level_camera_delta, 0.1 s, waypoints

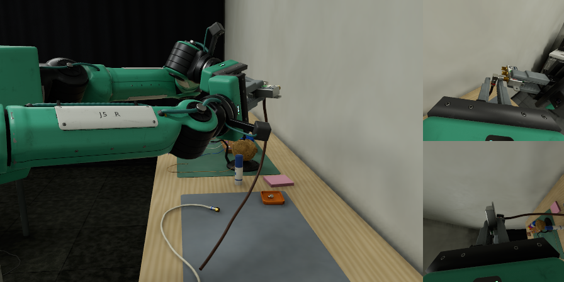R 88 95 736, 58 -19 79, 12 98 14, 16. L 105 103 779, 81 27 -53, -58 15 -80, 16. Camera 441, 0 26 97, 100 0 0

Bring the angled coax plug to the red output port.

R500500500500500500484 L482489516498496511500
